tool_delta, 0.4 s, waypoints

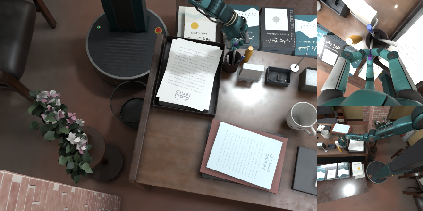R 269 1291 654, 18 96 -21, -98 19 6, 5, tips 0 -10 151, 10 6 152, -10 6 152. Camera 2159, -4 96 29, 100 4 0

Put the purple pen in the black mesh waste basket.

R530486364500500502495t500507497i490495494m510494494
